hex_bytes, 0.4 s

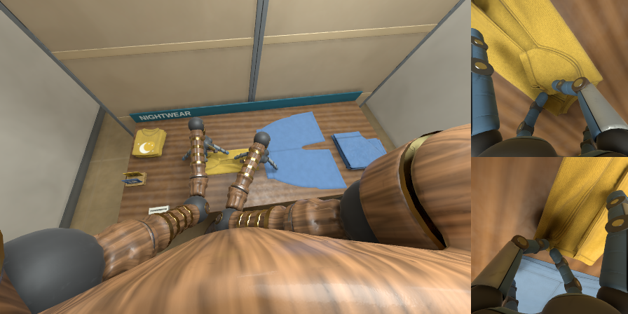R 132 935 423, 0 100 0, 28 0 96, 8, tips 0 -15 177, 134 0 167, 0 13 176, -136 0 166. L -194 925 465, 2 99 -15, 15 -15 -98, 20, tips 0 20 179, 143 0 160, 0 -19 179, -142 0 161. Base. Camera 970, 0 89 45, 100 0 0

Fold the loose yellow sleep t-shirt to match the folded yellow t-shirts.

7FA81580B800800800D7A8007B97FF85D8007B57FF8467FF7C48007CB7FE7F980985C80B803D7A8008377FA8008008008007E37FD7F28007F8800800800
